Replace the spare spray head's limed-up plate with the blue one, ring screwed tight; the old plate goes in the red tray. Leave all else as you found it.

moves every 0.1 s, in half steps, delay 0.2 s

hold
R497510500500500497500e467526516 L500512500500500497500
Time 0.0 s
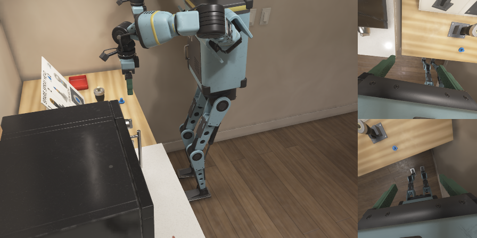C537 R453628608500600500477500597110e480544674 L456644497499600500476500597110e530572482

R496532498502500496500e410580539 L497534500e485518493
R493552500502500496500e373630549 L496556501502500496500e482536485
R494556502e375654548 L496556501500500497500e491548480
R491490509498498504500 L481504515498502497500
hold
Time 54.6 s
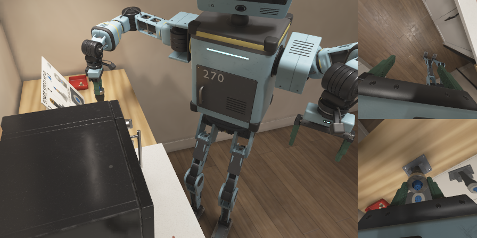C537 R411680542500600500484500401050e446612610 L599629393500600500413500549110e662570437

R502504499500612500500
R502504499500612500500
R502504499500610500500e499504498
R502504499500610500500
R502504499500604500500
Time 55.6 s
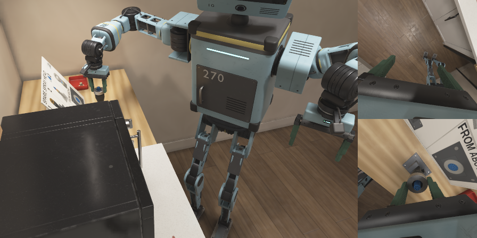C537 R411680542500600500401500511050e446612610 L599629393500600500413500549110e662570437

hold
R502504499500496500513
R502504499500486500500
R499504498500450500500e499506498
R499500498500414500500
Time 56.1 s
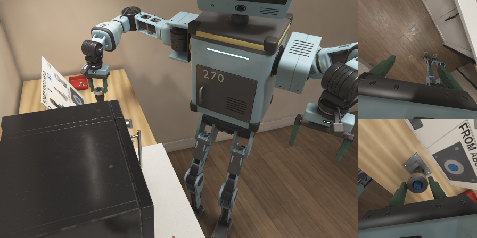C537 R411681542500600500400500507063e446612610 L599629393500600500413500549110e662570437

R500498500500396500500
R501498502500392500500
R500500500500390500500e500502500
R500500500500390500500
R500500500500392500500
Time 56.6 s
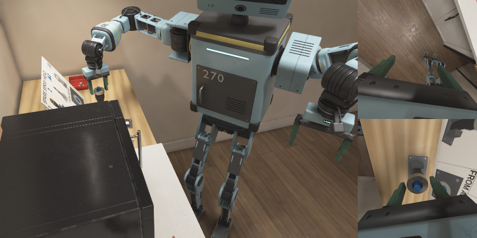C537 R411681542500600500434500425063e446612610 L599629393500600500413500549110e662570437

R500500500500392500500e500502500
R500500500500392500500
R500500500500392500500
R500500500500392500500e500502500
R500500500500390500500
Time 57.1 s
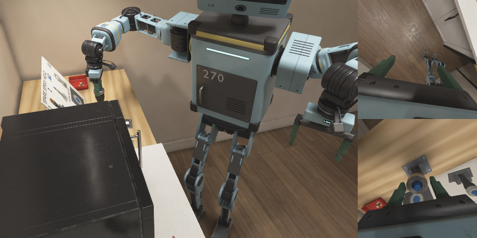C537 R411681542500600500529500404063e446612610 L599629393500600500413500549110e662570437

R498500501500390500500
R500500500500392500500
R500500500500392500500e500504500
R500500500500392500500
R500500500500392500500
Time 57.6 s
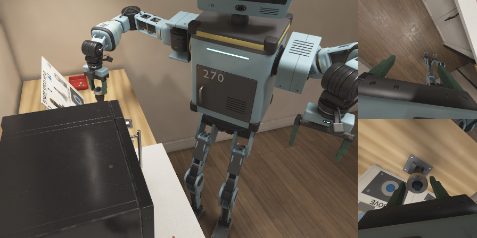C537 R411681542500600500597500475063e446612610 L599629393500600500413500549110e662570437

R500500500500392500500
R500500500500390500500e500504500
R500500500500390500500
R500500500500392500500
R500500500502400499460
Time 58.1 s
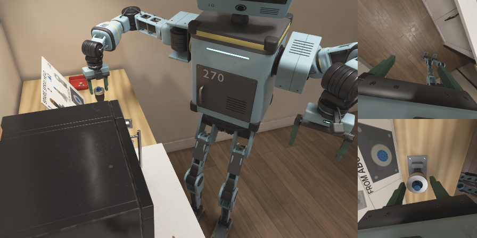C537 R411681542500600500571500570063e446612610 L599629393500600500413500549110e662569438

R500500500502440499460
R500500500500490500460e500506500
R499500498500546500490e501508502
R499500498500588500490
R500500500498606501490
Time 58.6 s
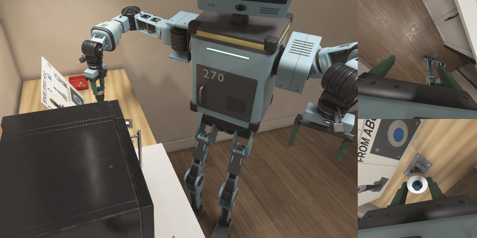C537 R411681542500600501546499589050e446612610 L599629393500600500413500549110e662570438

R500500500500610500500e501502502
R500500500500608500500
R500500500498608501500
R500500500500610500500e500502500
R500500500500610500500
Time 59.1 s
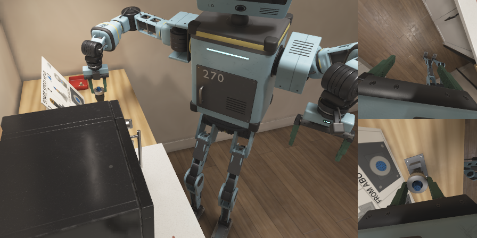C537 R411681542501600500600499509050e446611610 L599629393500600500413500549110e662570437

R500500500500608500500
R500500500500608500500e500502500
R500500500500608500500
R500500500500608500500
R500500500500610500500e499504498
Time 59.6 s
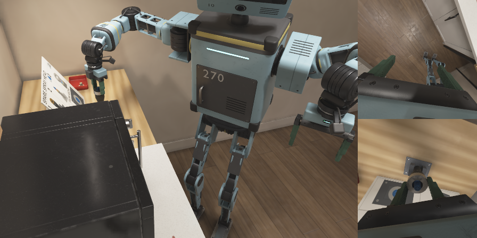C537 R411681542500600500560500420050e446612610 L599629393500600500413500549110e662570438

R500500500502610499500
R502500499502608499500
R502500499500608500500e500502500
R502500499500610500500
R502500499502610499500
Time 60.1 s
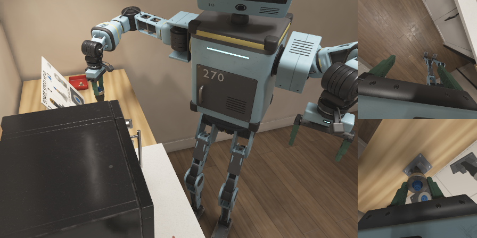C537 R411681542500600500463500407050e446612610 L599629393500600500413500549110e662569438

R502500499502608499500e499502498
R502500499500608500500
R502500499500608500500
R500500497502602499500e498504501
R500500497500564500500
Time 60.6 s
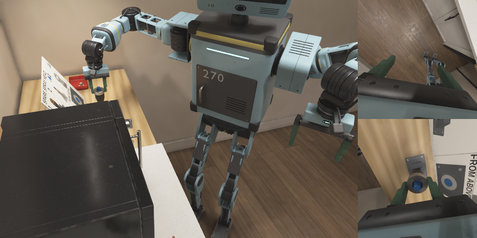C537 R411681542500600500401500483050e446612610 L599629393500600500413500549110e662570438

hold
hold
R499500498499500498500
hold
hold
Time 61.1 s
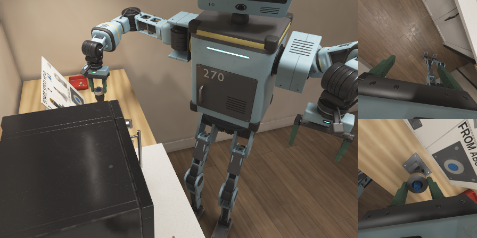C537 R411681542500600500401500512050e446613610 L599629393500600500413500549110e662569438

R500500497500496500513
R500500497500486500500
R500500500499450498500
R498500501499412498500
R498500501500394500500
R500500500500392500500e500504500
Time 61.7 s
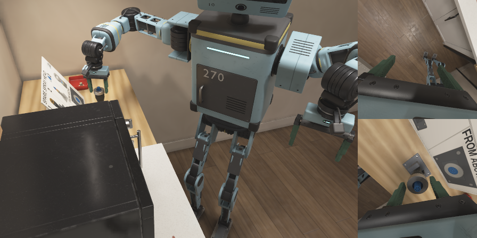C537 R411681542500600500401500486063e446612610 L599629393500600500413500549110e662569438

R502500499500390500500
R500500500500392500500
R501500502500392500500
R500500500500392500500e501504502
R500500500500390500500
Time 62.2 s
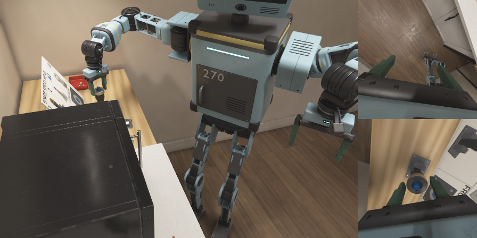C537 R411681542500600500460500408063e446611610 L599629393500600500413500549110e662569438

R500500500500390500500
R500500500500392500500
R500500500500392500500e501504502
R500500500500392500500
R500500500500392500500
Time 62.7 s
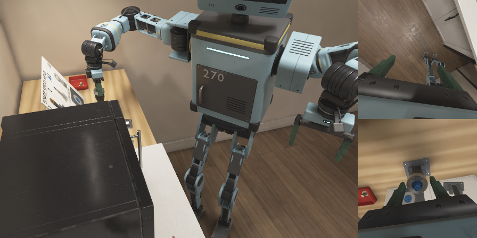C537 R411681542500600501557500418063e446612610 L599629393500600500413500549110e662569438

R500500500500392500500
R500500500499390498500e501502502
R500500500499390498500
R500500500500392500500
R500500500500392500500e501502502
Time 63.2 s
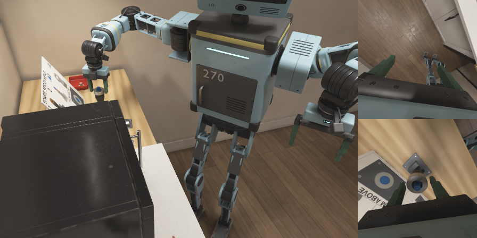C537 R411681542501600500600499506063e446612610 L599629393500600500413500549110e662570438

R500500500500392500500
R500500500500390500500
R500500500500400500460
R500500500500440500460
R500500500500490500460
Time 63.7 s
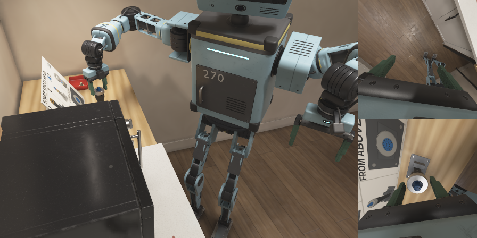C537 R411681542500600500547500588063e446611610 L599629393500600500413500549110e662570438

R500500500500546500490e501508502
R500500500500588500490
R500500500500606500490
R500500500500608500500
R500500500500608500500e501504502
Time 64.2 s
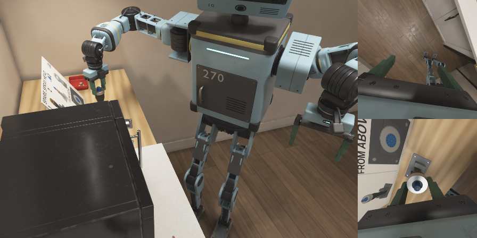C537 R411681542500600500569500572050e446611610 L599629393500600500413500549110e662570437

R500500500500608500500
R500500500500610500500
R500500500500610500500e500502500
R500500500500610500500
R500500500500608500500
